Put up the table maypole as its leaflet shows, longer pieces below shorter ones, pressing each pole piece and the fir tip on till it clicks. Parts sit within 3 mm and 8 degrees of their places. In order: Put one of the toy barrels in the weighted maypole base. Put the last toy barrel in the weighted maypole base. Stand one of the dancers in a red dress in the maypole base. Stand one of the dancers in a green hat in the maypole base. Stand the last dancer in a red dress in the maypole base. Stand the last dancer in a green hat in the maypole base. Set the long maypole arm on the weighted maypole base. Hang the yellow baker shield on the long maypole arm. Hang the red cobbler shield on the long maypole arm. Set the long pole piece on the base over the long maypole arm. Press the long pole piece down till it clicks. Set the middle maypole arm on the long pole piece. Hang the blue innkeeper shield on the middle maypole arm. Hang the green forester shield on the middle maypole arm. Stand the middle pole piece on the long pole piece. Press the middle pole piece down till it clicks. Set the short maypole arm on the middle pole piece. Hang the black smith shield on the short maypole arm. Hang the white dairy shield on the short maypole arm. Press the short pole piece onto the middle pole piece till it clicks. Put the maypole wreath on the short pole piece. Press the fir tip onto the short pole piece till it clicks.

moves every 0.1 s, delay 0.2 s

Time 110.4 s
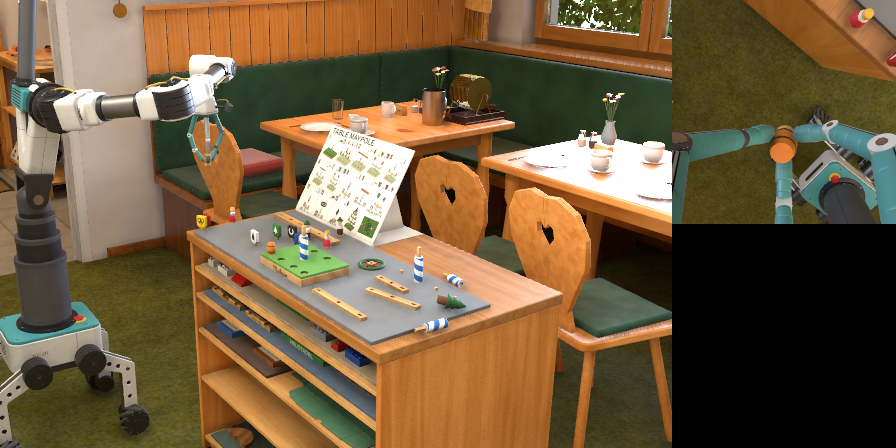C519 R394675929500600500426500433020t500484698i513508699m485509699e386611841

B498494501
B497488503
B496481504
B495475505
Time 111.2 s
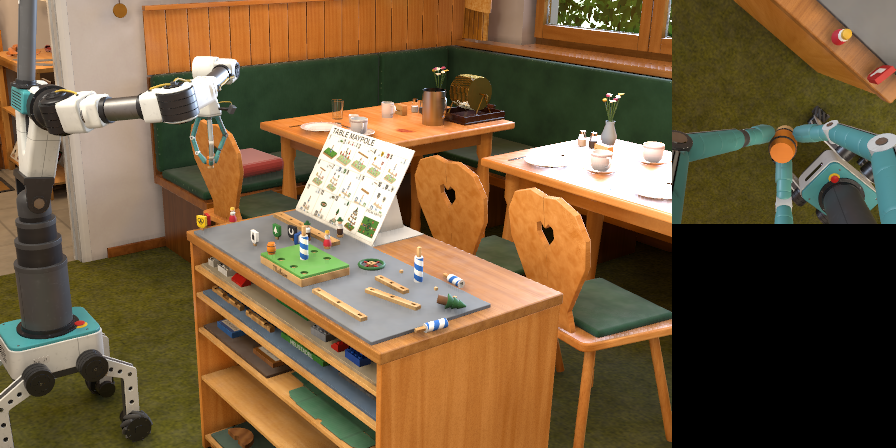C519 R399675917500600500428500431020t500484698i513508699m485509699e392611828

B489449510
Rt499509497i485492494m517492494 B488445511
B487441512
B486438513
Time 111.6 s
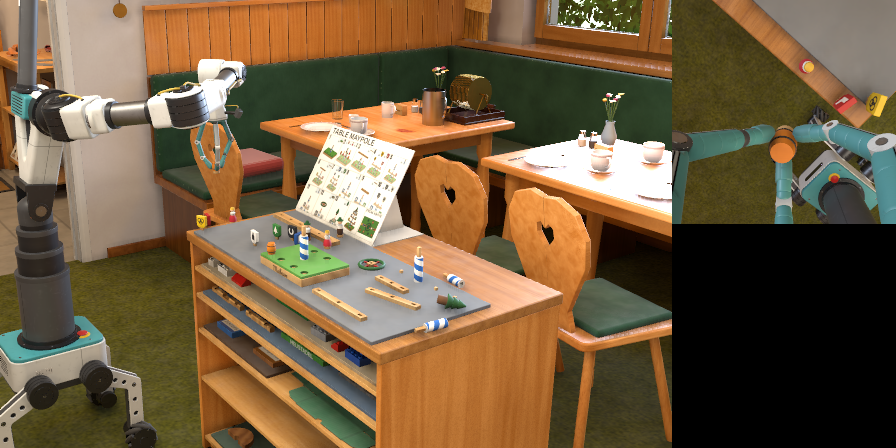C519 R407675900500600500430500429020t500484698i513508699m485509699e403611811

B486435514
B485433514
B485431514
B485430514
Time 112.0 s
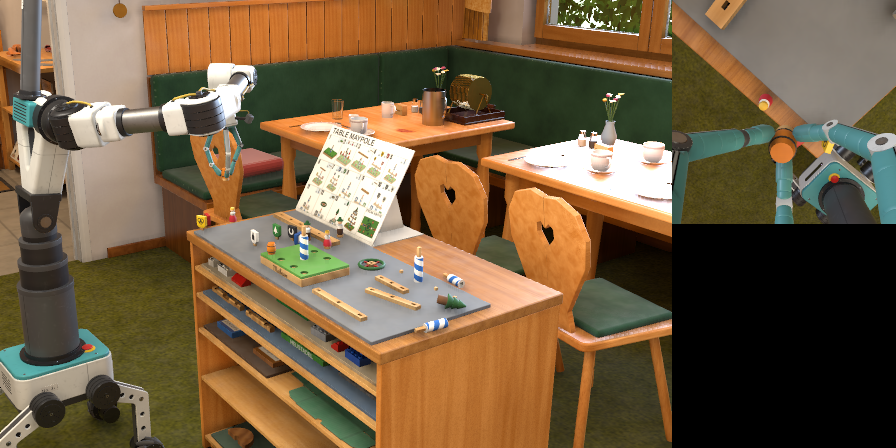C519 R417675879500600500433500426020t500484698i513508699m485509699e417611790

B485429514
B485430514
B485431515
B485432514
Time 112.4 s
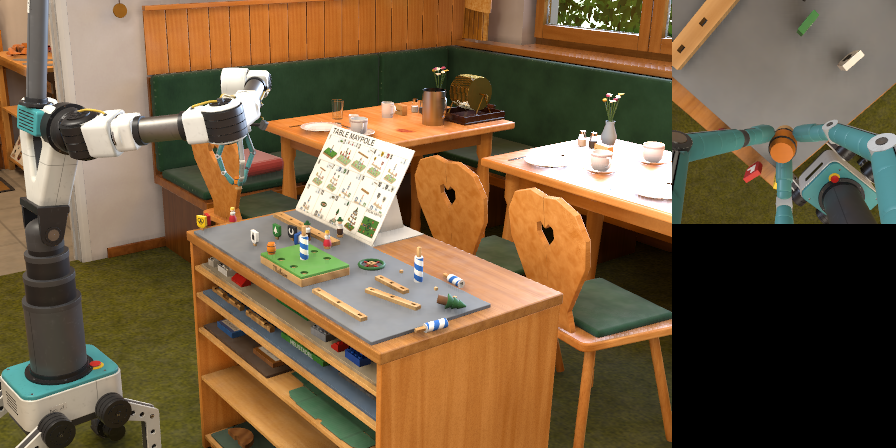C519 R430675856500600500436500423020t500484698i513508699m485509699e433611768

B485434513
B486436513
B487439513
B487443512
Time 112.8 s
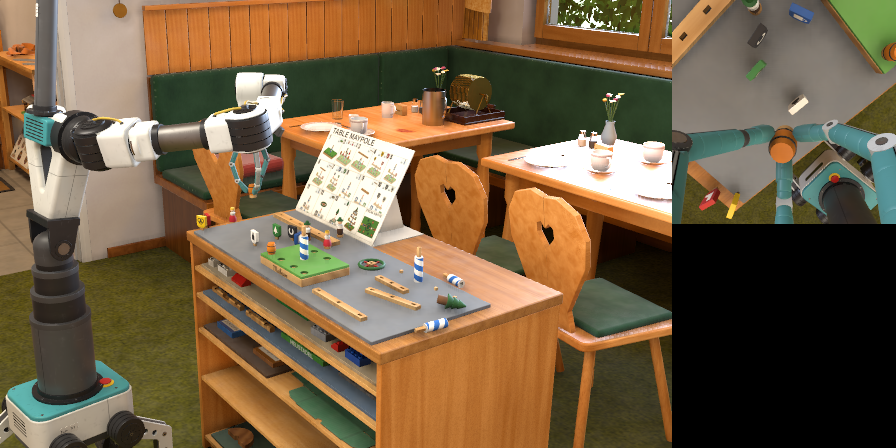C519 R442675836500600500439500420020t500484698i513508699m485509699e449611748

B488447511
B489451510
B490456509
B491461508
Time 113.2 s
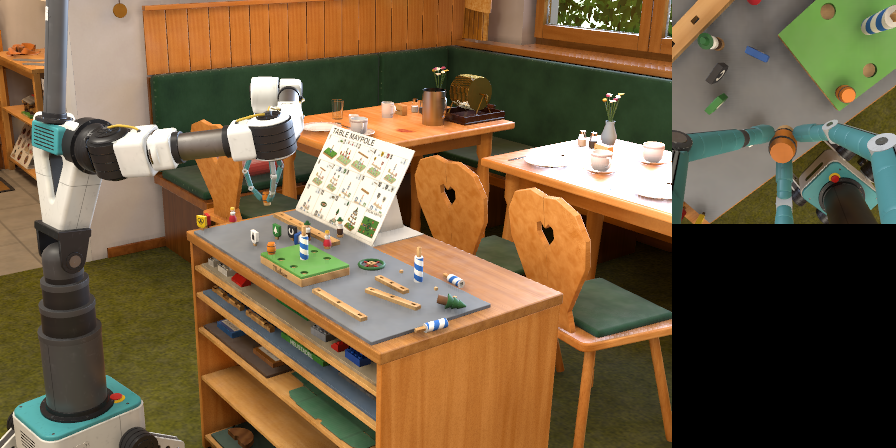C519 R453675819500600500442500418020t500484698i513508699m485509699e463611732

B493467507
B494473505
B495479504
B497485503
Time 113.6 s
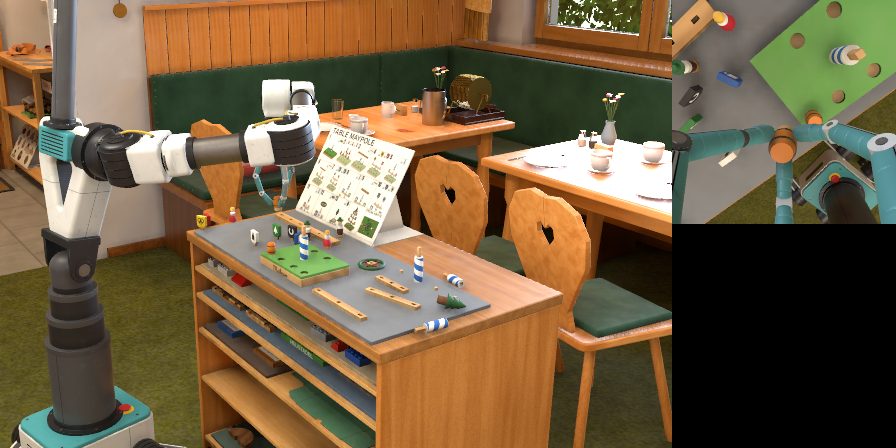C519 R460675809500600500444500417020t500484698i513508699m485509699e472611722

B498491502
hold
hold
hold
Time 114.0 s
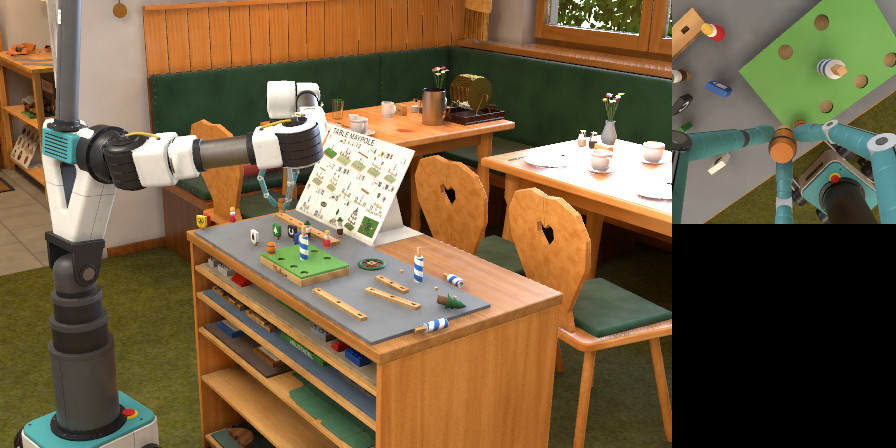C519 R462675806500600500445500417020t500484698i513508699m485509699e475611719

hold
hold
R502493493
R505487485501500500500
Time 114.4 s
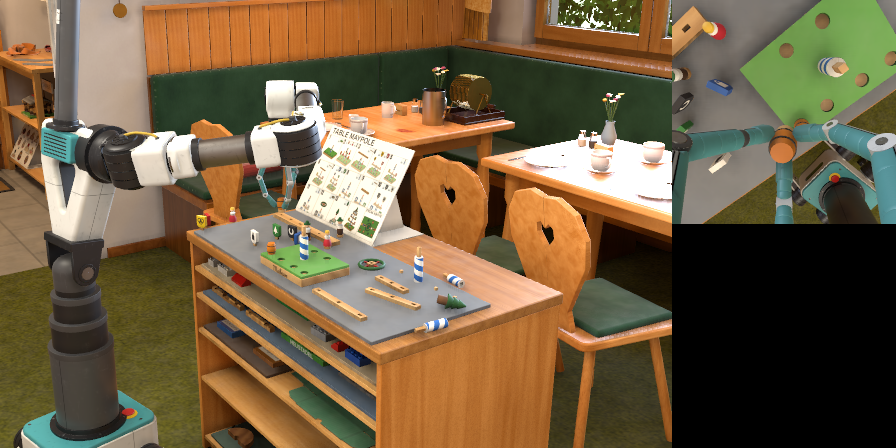C519 R462675807500600500445500417020t500484698i513508699m485509699e475611719

R511489468502500501500
R518496451t499509498m517491494
R524508438503500501500
R526518432503500501500
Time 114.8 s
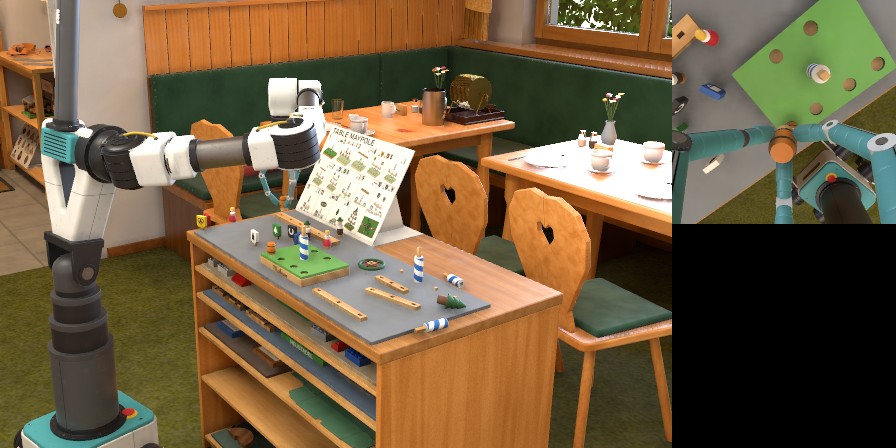C519 R465672798499600502445501417020t500484698i513508699m485509699e473612709

R525530432503500501500
R523540436502500501500
R520548446502500501500
R515552458502500501500
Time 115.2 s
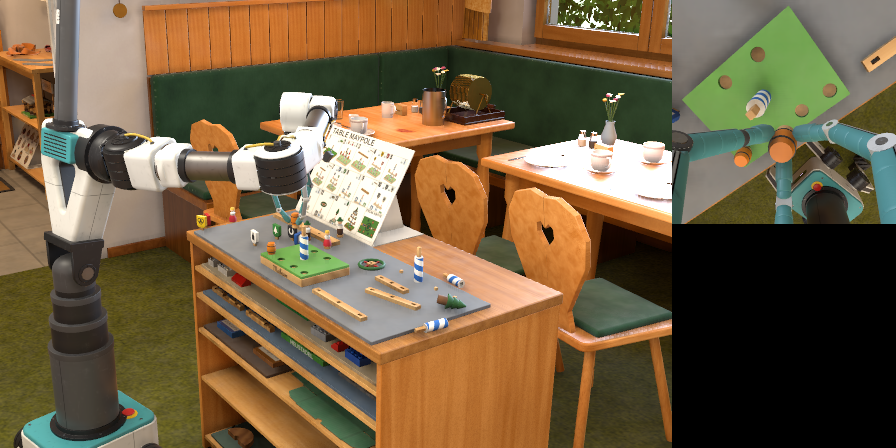C519 R474681777498600506445503417020t500484699i513508699m485509699e465620685

R509548473502500501500
R504539486
R501524495
hold
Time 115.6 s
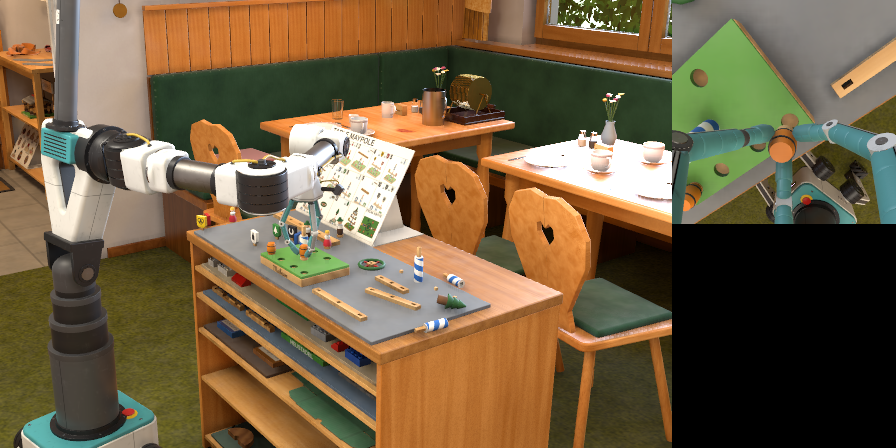C519 R478697766496600508444504417020t500484699i513508699m485509699e459625674

hold
hold
hold
Rt499510497i485493495m517491494
hold
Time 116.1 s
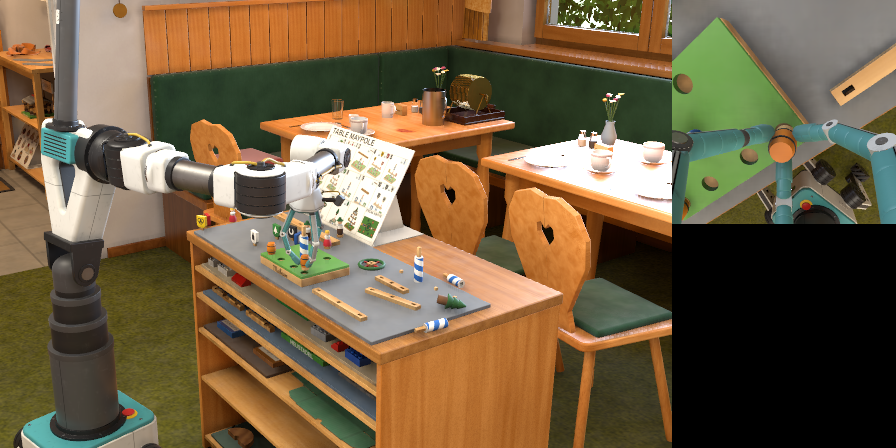C519 R478700765496600508444505417020t500484699i513508699m485509699e458625674

hold
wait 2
R498499501501500499500
R497501501
R496503501502500498500
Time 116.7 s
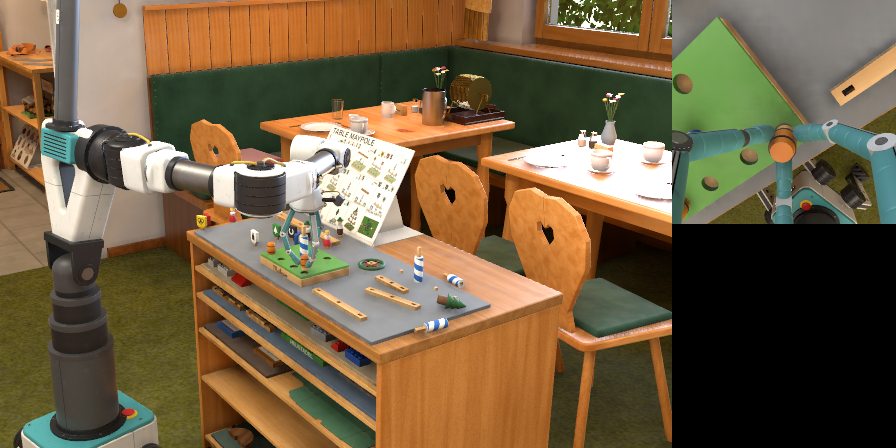C519 R478700766497600508444505417020t500484699i513508699m485509699e458625673

R496504501
R497504501
R498504500
R498505500
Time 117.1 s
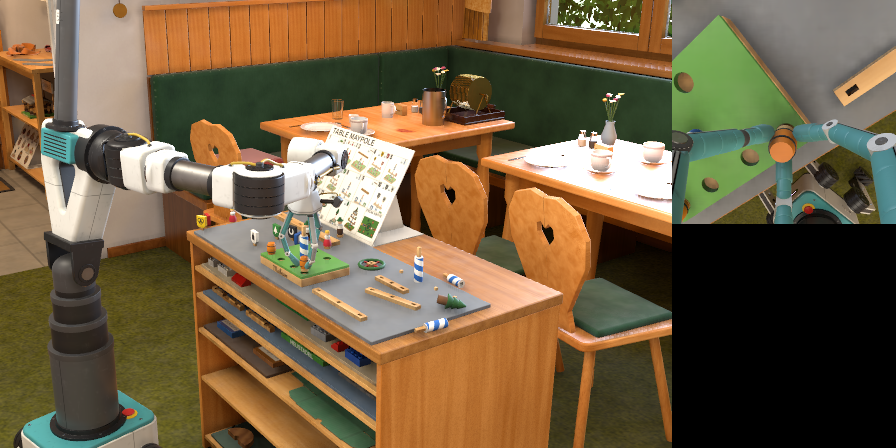C519 R478702766498599510445507417020t500484699i513508699m485509699e458625673

R499505500
R499504500
R499503500
hold
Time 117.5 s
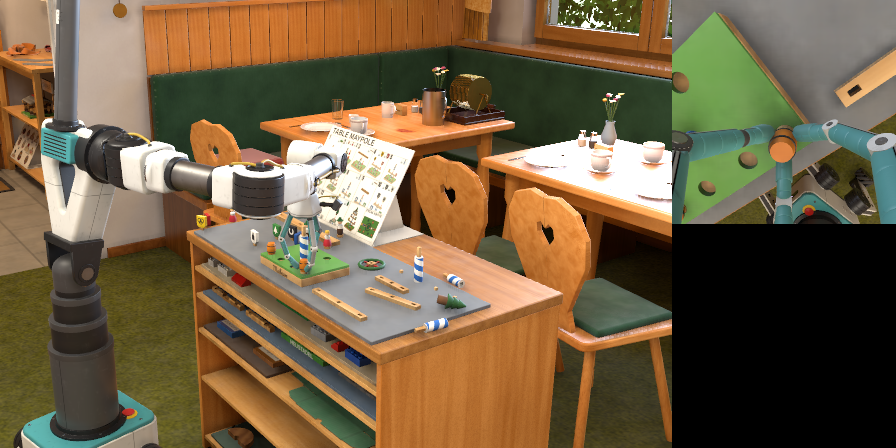C519 R478704766498599510445507417020t500484699i513508699m485509699e458625673

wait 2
Rt499507498i489495496m512494496
Rt500502499i497499499m503498499
Rt500499500i501500500m499500500
Rt500499500i501501500m499501500
Rt500498500i501501500m499501500
Rt500498500i502501500m498501500
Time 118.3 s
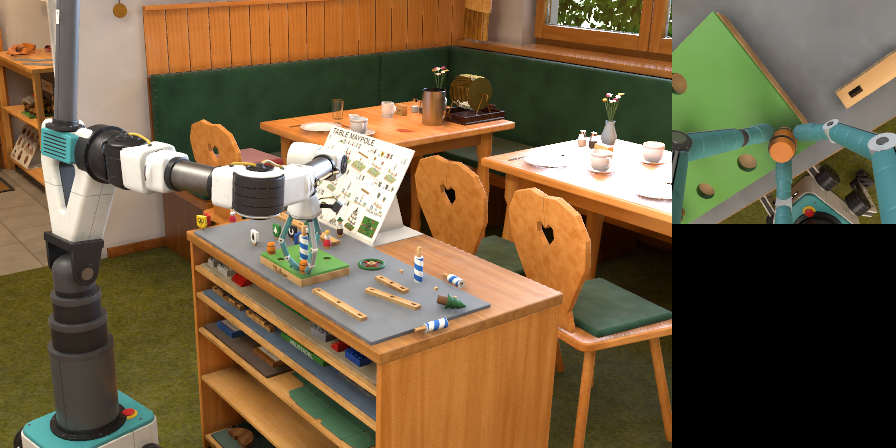C519 R478704766498599510445507417023t500482699i515509699m483509699e458625673

R499498501t500494500i506503500m495503500
Ri506503500
Rt500496500
Ri502501500
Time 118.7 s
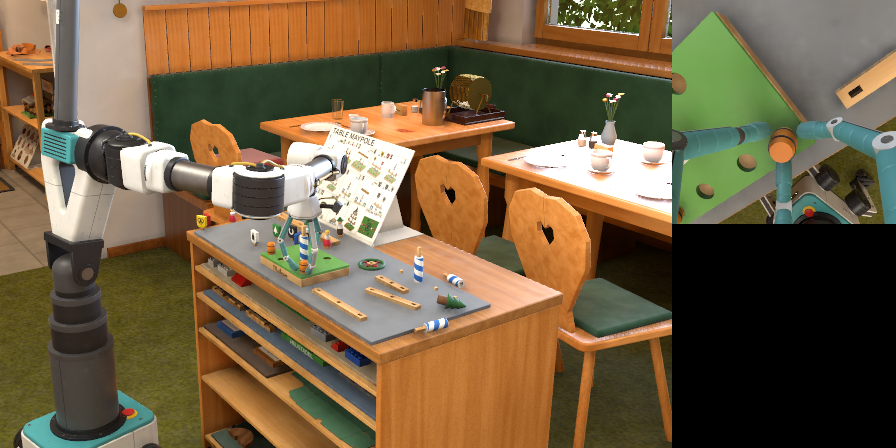C519 R478704766498599510445507417034t500476699i520512699m479512699e458625673

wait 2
R498496500
R498487500
R498475500
R499459500
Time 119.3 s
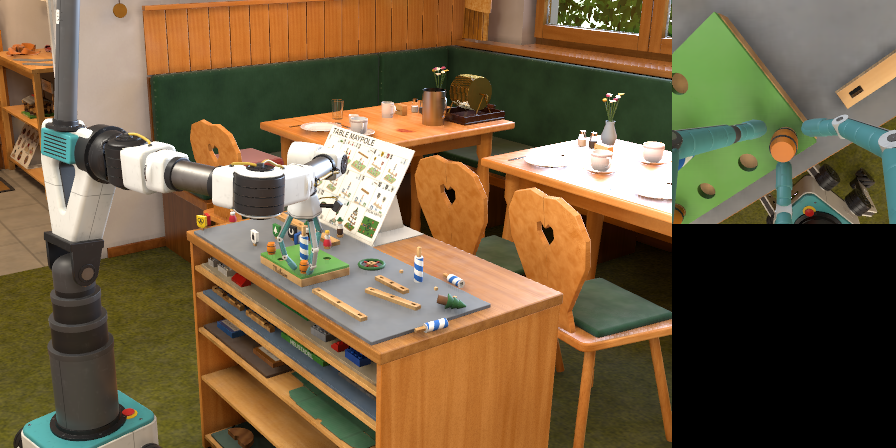C519 R478703766498599510445507417037t500475699i522513699m478513699e458625673

R499446503
R502440514499503500500
R505443530498506501500e522485533
R509458550497508501500e531480553
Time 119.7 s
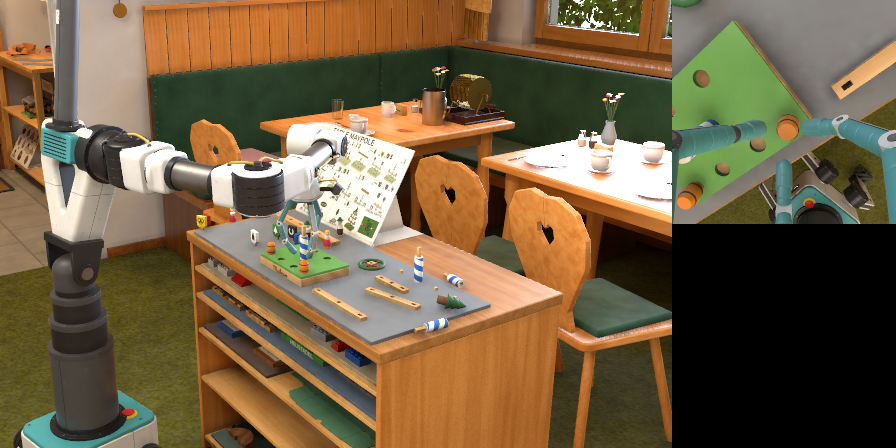C519 R478688767498599510444508418037t500475699i522513699m478513699e459624674

R512473564497509500500
R514487572497510500500
R514497576497510499500
R514505577497510499500
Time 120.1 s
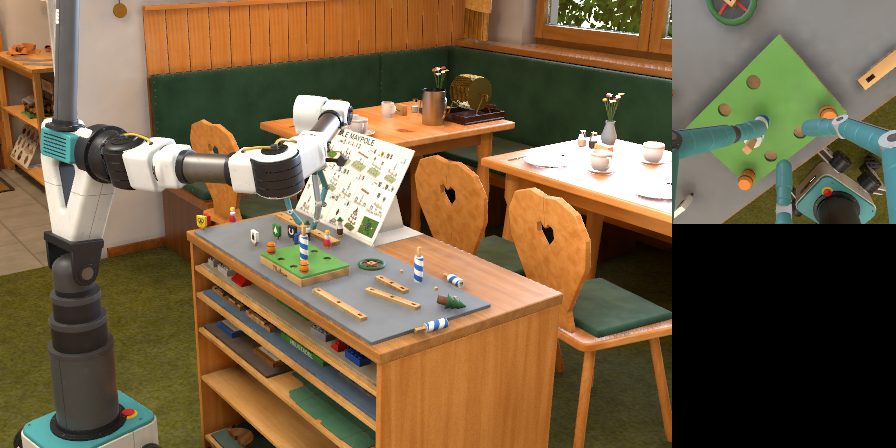C519 R482678785498600507436504423037t500475699i522513699m478513699e469617693

R514511577497510499500e516493578
R514518575498511499500e511498577
R514523571498511499500e506502574
R512531563499510499500e502508566
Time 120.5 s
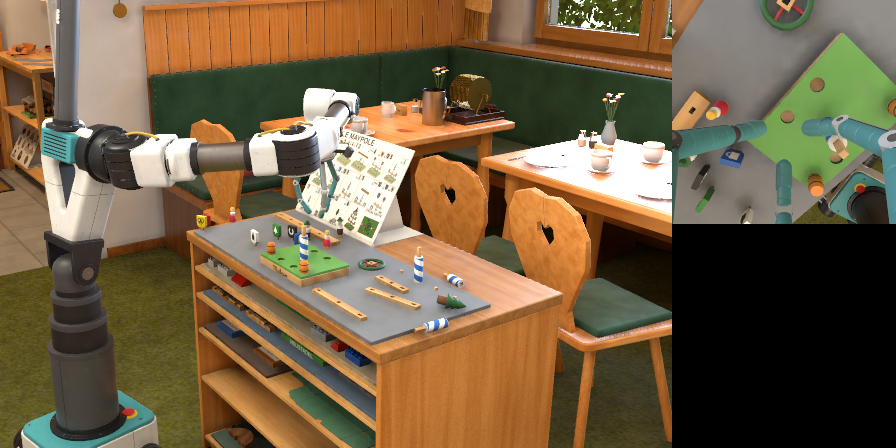C519 R487681810499600503428501431037t500475699i522513699m478513699e475614720

R510536551499509498500
R506535534499507498500
R502530518
R500519508
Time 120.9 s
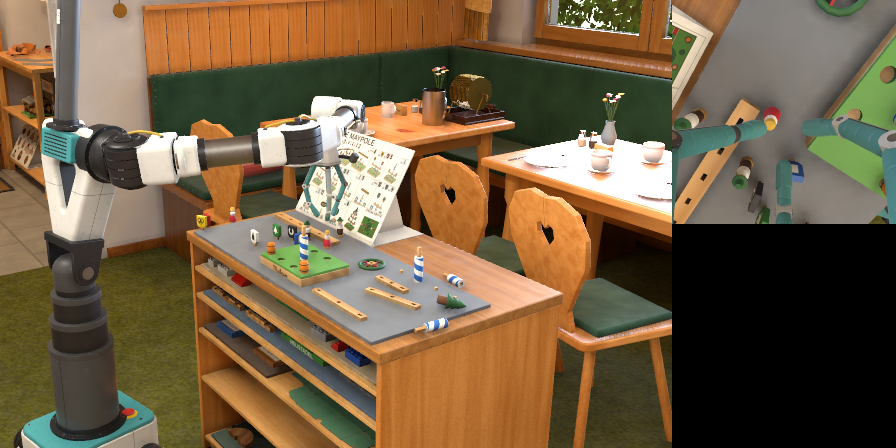C519 R491692828500600501421500439037t500475699i522513699m478513699e475617740

hold
hold
hold
hold
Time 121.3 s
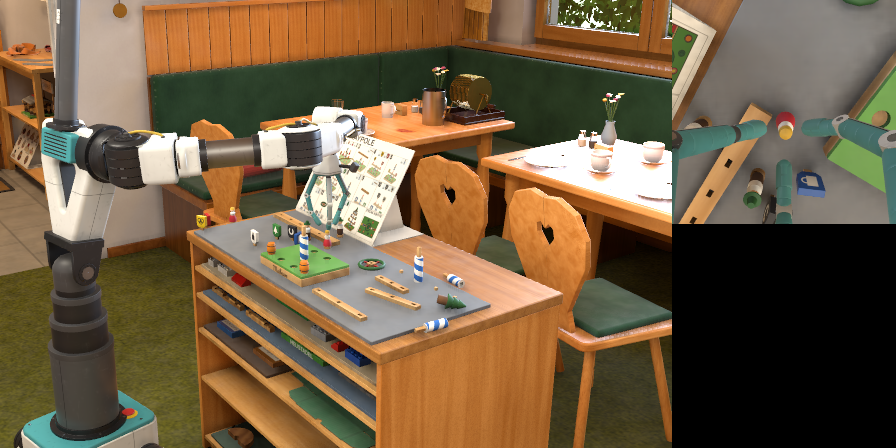C519 R492697830500600501420500440037t500475699i522513699m478513699e475619742

R499500500t500499500
R498510500i499499500
R498522499t500504499i494496498m506497498
R498529499t500501500i498499500m501499500
R498528500i499499500m501499500
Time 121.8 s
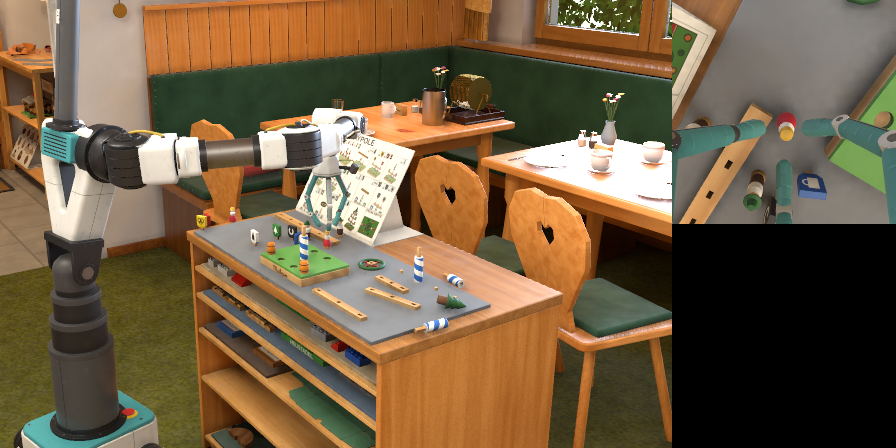C519 R491700830500600501420501440035t500475699i520511699m479512699e475621742

R498519500t500504499i494497499m505497499
Rt500499501i500500501m499501501
Rt500503499i495497499m504498499
Rt500499501i504502501m498501501
